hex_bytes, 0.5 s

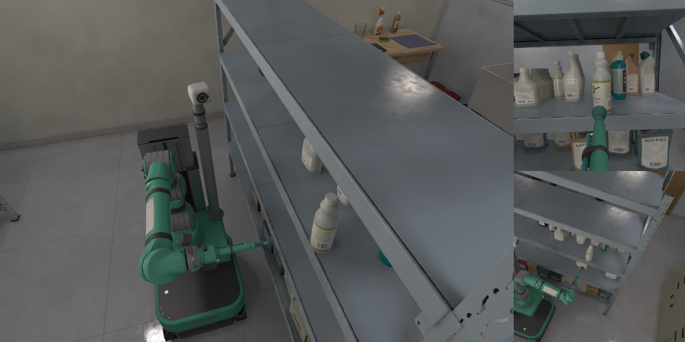R 37 713 491, 96 5 27, 27 -13 -95, 40. Camera 776, -1 67 74, 100 1 0

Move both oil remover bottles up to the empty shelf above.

82A82A8C880686A7AC000
